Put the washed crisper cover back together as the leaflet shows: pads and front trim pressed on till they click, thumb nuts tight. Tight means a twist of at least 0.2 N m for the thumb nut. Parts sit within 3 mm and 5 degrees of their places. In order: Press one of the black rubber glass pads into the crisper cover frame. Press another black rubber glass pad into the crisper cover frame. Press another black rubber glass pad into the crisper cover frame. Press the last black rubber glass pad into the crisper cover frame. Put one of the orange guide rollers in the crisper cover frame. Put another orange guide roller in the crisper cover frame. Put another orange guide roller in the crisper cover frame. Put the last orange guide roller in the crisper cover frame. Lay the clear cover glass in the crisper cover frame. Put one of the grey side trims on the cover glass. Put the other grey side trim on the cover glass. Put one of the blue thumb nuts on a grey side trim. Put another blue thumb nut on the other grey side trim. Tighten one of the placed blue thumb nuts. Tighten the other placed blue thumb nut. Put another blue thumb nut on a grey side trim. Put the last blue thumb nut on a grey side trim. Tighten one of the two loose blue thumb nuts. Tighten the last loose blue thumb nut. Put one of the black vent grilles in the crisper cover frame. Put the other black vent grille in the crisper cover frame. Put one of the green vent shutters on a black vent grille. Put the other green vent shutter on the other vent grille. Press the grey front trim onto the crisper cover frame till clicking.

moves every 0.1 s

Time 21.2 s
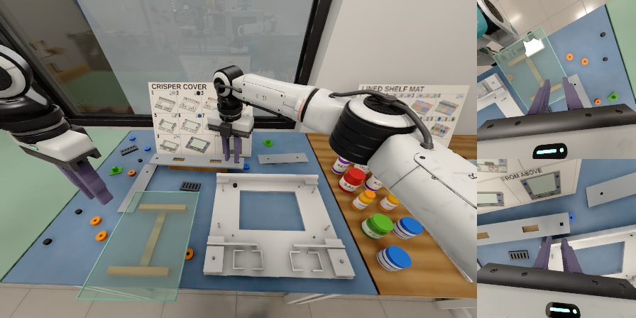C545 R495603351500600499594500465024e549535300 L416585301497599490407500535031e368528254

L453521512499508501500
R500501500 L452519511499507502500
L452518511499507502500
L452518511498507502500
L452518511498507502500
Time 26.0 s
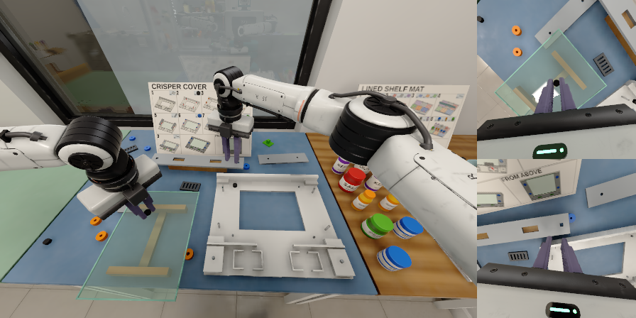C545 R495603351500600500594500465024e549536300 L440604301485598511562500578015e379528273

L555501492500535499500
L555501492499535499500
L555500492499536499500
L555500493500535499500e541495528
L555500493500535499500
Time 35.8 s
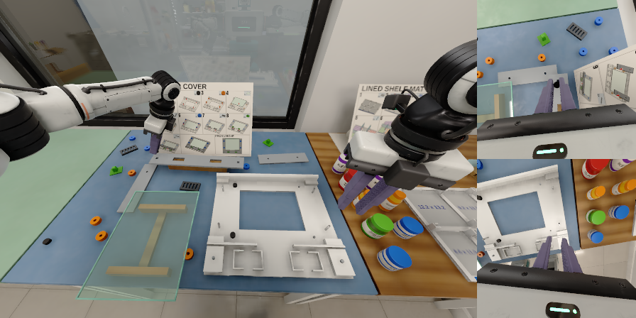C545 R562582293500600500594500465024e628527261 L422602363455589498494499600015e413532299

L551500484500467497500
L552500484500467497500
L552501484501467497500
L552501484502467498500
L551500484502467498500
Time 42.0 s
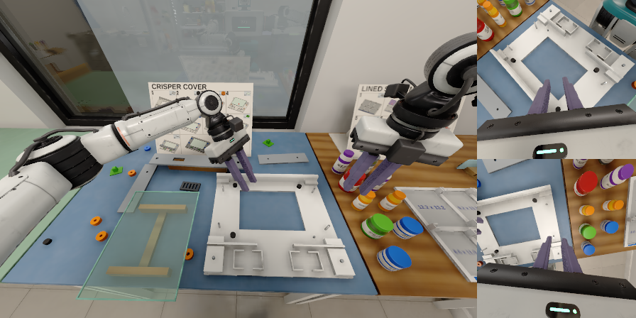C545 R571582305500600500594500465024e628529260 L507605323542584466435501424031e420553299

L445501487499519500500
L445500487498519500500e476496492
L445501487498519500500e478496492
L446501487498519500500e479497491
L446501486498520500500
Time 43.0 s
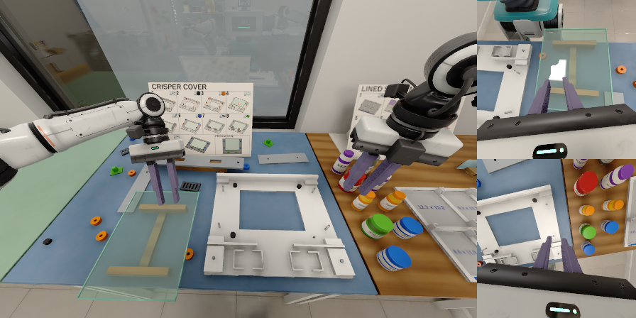C545 R571582305500600500594500465024e628529260 L447605309509581443401501485031e395543289

L446500487499519501500e483476489
Re500500500 L447500488499518501500e485475488
L447500488498518501500e487477488
L446499487498519501500e485485485
L446500487499519501500e482492481
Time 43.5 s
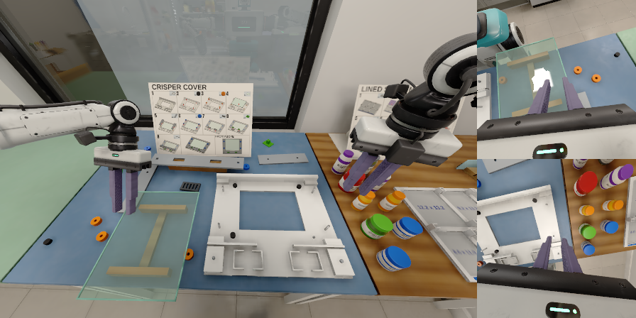C545 R571582305500600500594500465024e628529260 L417605302488580441402500520031e385532281

L447500488499519501500e483490480
L447499488498519501500e484492480
L447500488498519501500e482496476
L447500487499518501500
L447500487499518502500
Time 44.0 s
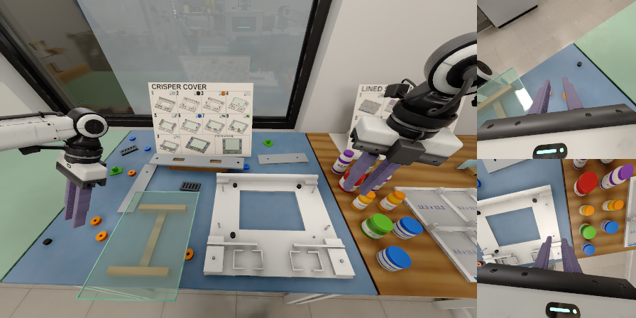C545 R571582305500600500594500465024e628529260 L388605295468579447415500553031e375529268

L447500488499519502500
L449502488499518501500
L453505489499516501500
L467511492499512502500
L482514496499507501500
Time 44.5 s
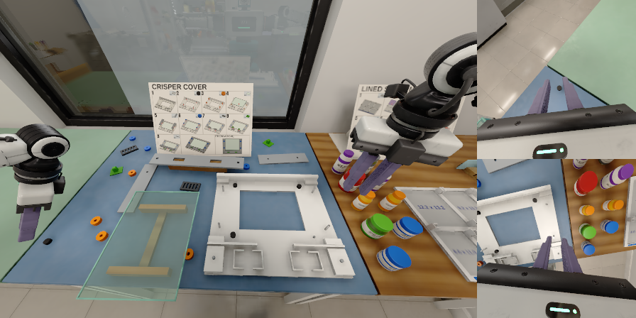C545 R571582305500600500594500465024e629529260 L362608289452577458435500576031e367533251

L493510499500503501500
hold
hold
hold
L501510500
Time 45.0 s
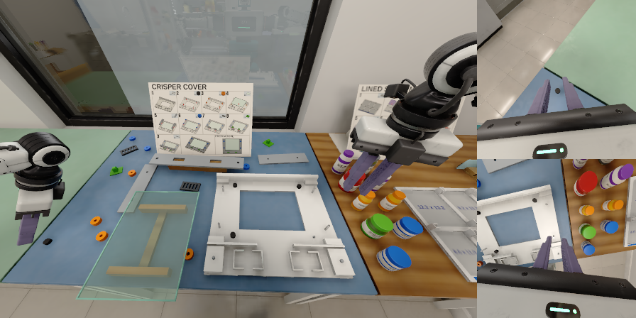C545 R571582305500600500594500465024e628529260 L360610288450577460437500577031e366534250

L502519499
L501522499
L500520500500499499500
L500517500
L501513500
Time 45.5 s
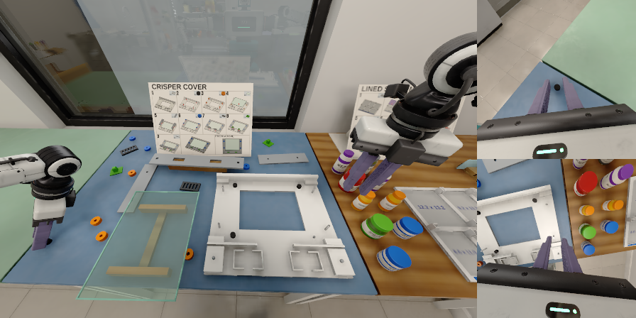C545 R571582305500600500594500465024e628529260 L361621288451577459436500577031e367536254

hold
L500502500
hold
L500500500500500500469
hold
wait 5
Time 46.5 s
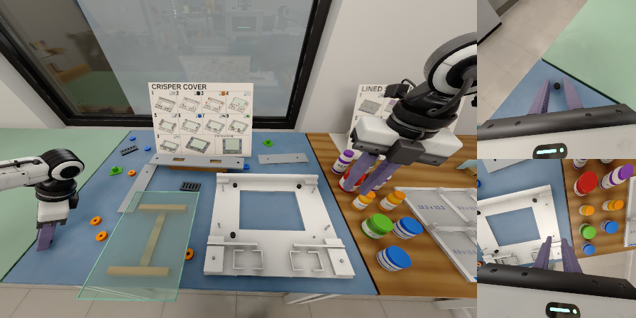C545 R571582305500600500594500465024e628529260 L361622288451577459436500577031e368536254

hold
hold
hold
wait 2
L500488500
L500474500
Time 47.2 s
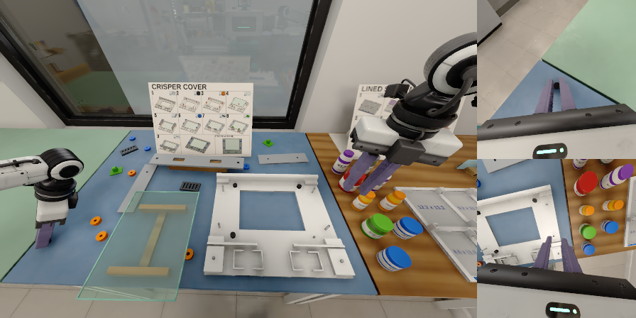C545 R571582305500600500594500465024e628529260 L361620288451577459436500577015e367536253

L502461500500501500500
L508455501500504501500
L524466505499510501500e502491504
L541482508499516500500e507487517
L550492510499520500500e510489525
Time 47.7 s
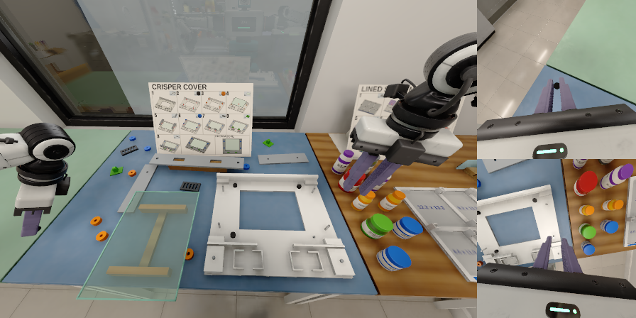C545 R571582305500600500594500465024e628529260 L371602290445577468449499586015e367531252

L552497511499521500500e513492530
L553500511499521500500e519492537
L553500511500521499500e522491537
L554500511500522499500e527489539
L554500511500522499500e535485541
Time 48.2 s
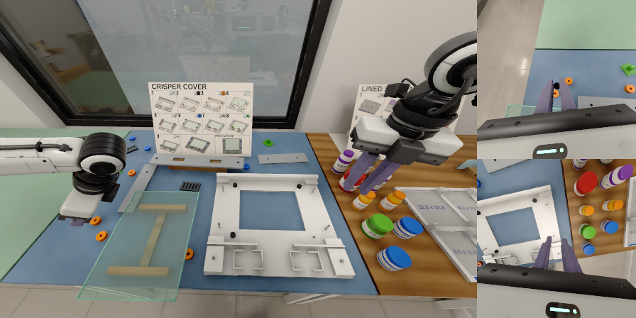C545 R571582305500600500594500465024e628529260 L400601296436576493488499599015e378526272

L554500511499522499500e541483540
L554500511499522499500e545479536
L554500511500522499500e547483532
L554499511500522499500e549484527
L554499511500522499500e550483522
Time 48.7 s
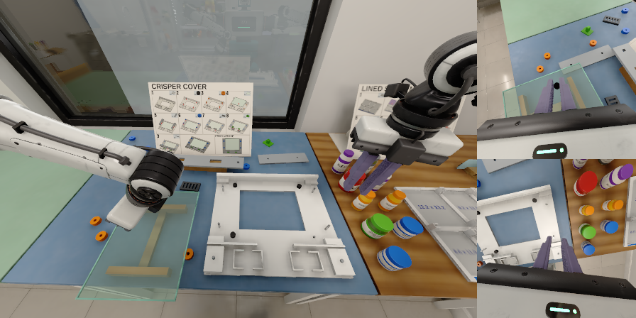C545 R571582305500600500594500465024e628529260 L427600302437576517526500597015e404516292

L553499511499522499500e547488517
L553500511499522499500e542496514
L553500511500522499500e540499511
L553499511500522499500e539499507
L553499511500522499500
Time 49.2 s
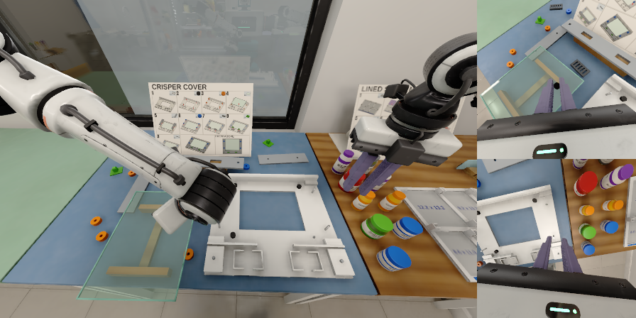C545 R571582305500600500594500465024e628529260 L459600308451576542566500575015e429513299

L553499511500523499500
L553500509500524499500
L554499506500526500500
L554500502501529500500
L553500496501532499500
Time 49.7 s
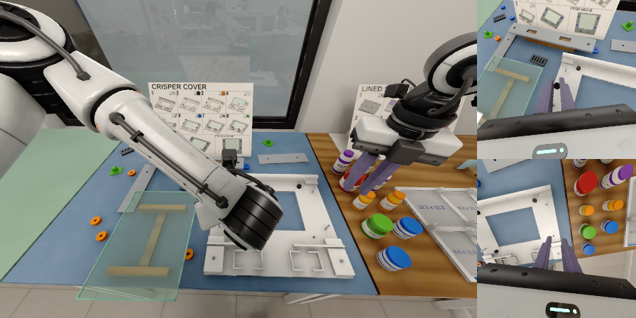C545 R571582305500600500594500465024e628529260 L489600312476576560593501536015e445513300

L551501491500535499500
L549501488499536499500e502501500
L547502487499536499500
L546502486500536499500
L545501485500536499500
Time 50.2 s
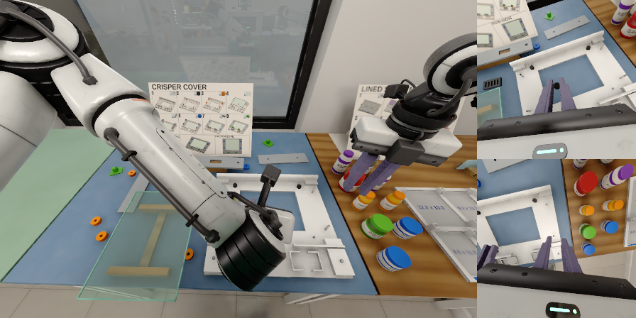C545 R571582305500600500594500465024e628529260 L516601306519576561595500470015e448513299

L545501485500536500500
L546502486500536500500
L546502486499536499500
L546501485499536499500
L545502485499536500500
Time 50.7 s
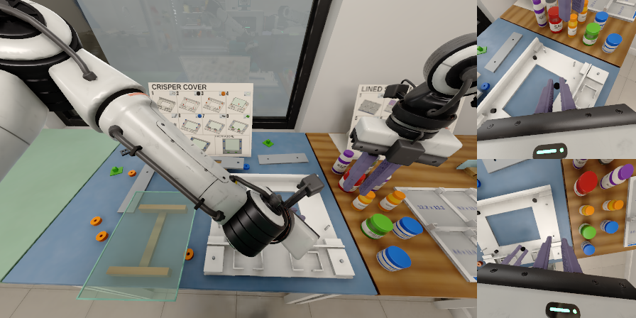C545 R571582305500600500594500465024e628529260 L542602297554577535554501416015e447512299

L543506486499534500500
L533520491500525499500
L520534495500515499500
L508535498499507499500
L501526500
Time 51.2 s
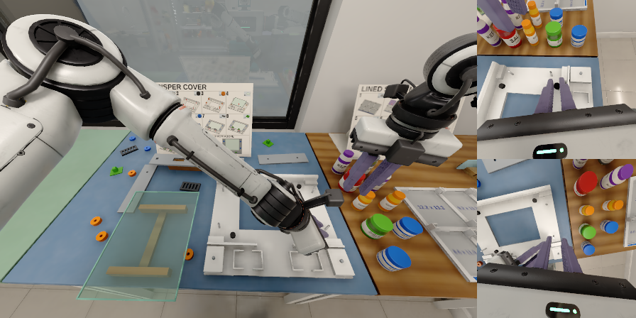C545 R571582305500600500594500465024e628529260 L557614292563577511517500401015e456517299

L499514501500500500500
hold
R500500500
hold
hold
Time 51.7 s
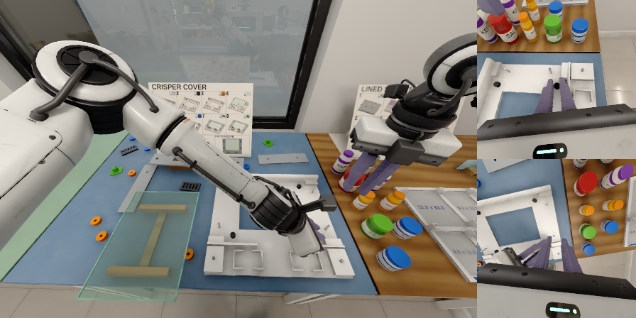C545 R571582305500600500594500465024e628529260 L557617293563577511516500401015e456521300

L500504499
L500509498
L500511499
L500510500
hold
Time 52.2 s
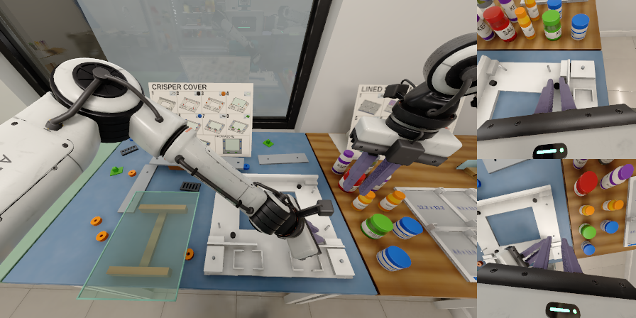C545 R571582305500600500594500465024e629529260 L557621292564576511516500401015e456525301

hold
hold
L500503500
L500501500500500501514
L500501500500500501504
hold
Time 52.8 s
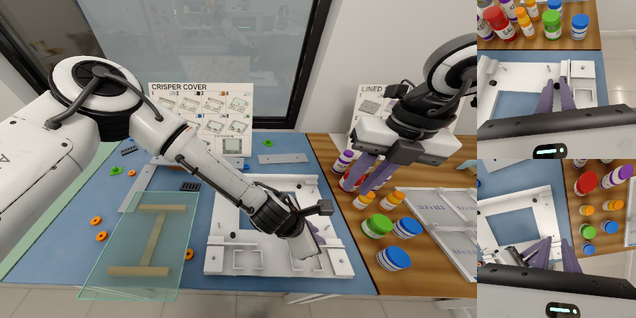C545 R571582305500600500594500465024e628529260 L557621292564576511517500401015e456525301

hold
hold
hold
L500499500
hold
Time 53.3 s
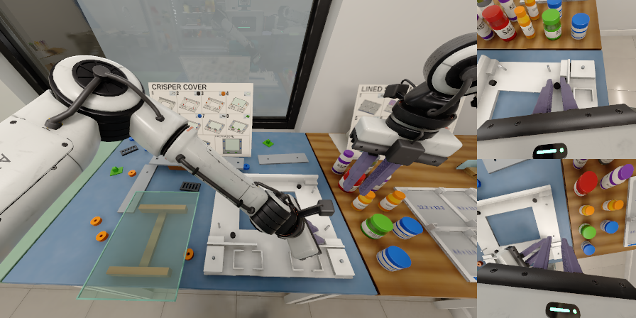C545 R571582305500600500594500465024e628529260 L557621292563577511517500401019e456524301

hold
hold
R505500508 L500488500
R511500518 L498475500500499500500
R517500528 L491465501500495501500
R520500535 L481464502499489502522e484468493
